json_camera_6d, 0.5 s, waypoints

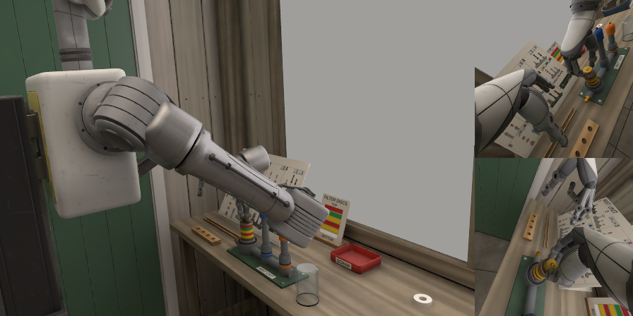R 27 189 1264, 9 97 20, -22 -18 96, 22, tips 15 31 134, 25 69 135, 6 69 135, -11 43 65. L -71 118 1374, 12 97 21, -99 12 -1, 104, tips 9 10 133, 26 -112 135, 6 -113 135, -11 -43 71. Base. Camera 585, -7 -97 -21
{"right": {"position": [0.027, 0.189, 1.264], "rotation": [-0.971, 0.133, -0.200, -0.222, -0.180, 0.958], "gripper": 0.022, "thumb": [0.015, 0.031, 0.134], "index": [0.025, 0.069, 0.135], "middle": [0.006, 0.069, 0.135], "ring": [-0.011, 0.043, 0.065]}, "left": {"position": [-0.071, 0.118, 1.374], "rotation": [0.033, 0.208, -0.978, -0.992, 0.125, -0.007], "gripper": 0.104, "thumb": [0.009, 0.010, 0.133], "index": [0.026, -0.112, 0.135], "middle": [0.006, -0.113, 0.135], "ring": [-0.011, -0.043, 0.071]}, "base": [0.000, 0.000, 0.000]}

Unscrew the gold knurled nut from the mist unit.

{"right": {"position": [0.028, 0.188, 1.264], "rotation": [-0.174, 0.222, -0.959, -0.982, 0.034, 0.186], "gripper": 0.007, "thumb": [0.015, 0.047, 0.129], "index": [0.024, 0.063, 0.133], "middle": [0.006, 0.061, 0.132], "ring": [-0.011, 0.045, 0.062]}, "left": {"position": [-0.071, 0.118, 1.375], "rotation": [0.033, 0.207, -0.978, -0.992, 0.124, -0.007], "gripper": 0.104, "thumb": [0.009, 0.010, 0.133], "index": [0.026, -0.112, 0.135], "middle": [0.006, -0.113, 0.135], "ring": [-0.010, -0.043, 0.071]}, "base": [0.000, 0.000, 0.000]}
